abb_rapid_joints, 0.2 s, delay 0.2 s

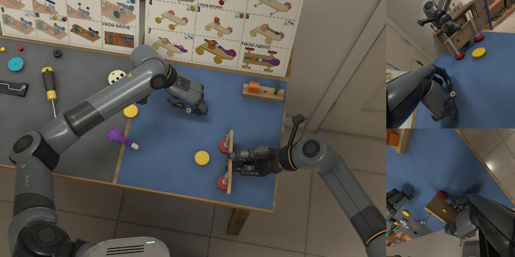R joints 38 75 -60 101 -46 60 -93, 452 -93 78, -21 98 -1, -1 -1 -100, 51, tips 16 36 123, 29 103 123, 6 103 124, -13 40 67. L joints 47 40 -42 90 89 -72 -45, 582 58 13, -2 -5 -100, -3 100 -5, 13, tips 17 -26 108, 26 -66 109, 6 -44 75, -13 -40 66. Torso joints 592. Camera 51 -93 1289, 35 9 -93, 26 -97 0
T_ROB_R: MoveAbsJ [38.2,74.7,-59.6,101.0,-46.2,60.2,-93.2], vmax, fine, tool0;
T_ROB_R: g_MoveTo 50.7;
T_ROB_R: Set_thumb [16.1,35.7,122.9];
T_ROB_R: Set_index [28.8,102.9,123.1];
T_ROB_R: Set_middle [5.6,103.1,123.8];
T_ROB_R: Set_ring [-13.1,39.8,67.1];
T_ROB_L: MoveAbsJ [47.1,39.8,-41.6,90.4,88.6,-71.8,-44.6], vmax, fine, tool0;
T_ROB_L: g_MoveTo 12.5;
T_ROB_L: Set_thumb [17.5,-26.0,107.6];
T_ROB_L: Set_index [25.7,-66.3,108.7];
T_ROB_L: Set_middle [5.6,-43.8,75.0];
T_ROB_L: Set_ring [-13.1,-40.4,66.3];
Set_torso [591.7];

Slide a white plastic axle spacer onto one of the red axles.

T_ROB_R: g_MoveTo 36.0;
T_ROB_R: Set_thumb [19.3,54.1,116.2];
T_ROB_R: Set_index [27.7,93.2,125.2];
T_ROB_R: Set_middle [5.6,94.4,124.6];
T_ROB_R: Set_ring [-12.9,39.8,67.0];
T_ROB_L: MoveAbsJ [46.4,38.8,-42.3,88.8,88.2,-71.0,-46.3], vmax, fine, tool0;
T_ROB_L: g_MoveTo 12.7;
T_ROB_L: Set_thumb [17.5,-25.8,107.7];
T_ROB_L: Set_index [25.6,-66.4,108.8];
T_ROB_L: Set_middle [5.6,-43.8,75.1];
T_ROB_L: Set_ring [-13.2,-40.4,66.4];
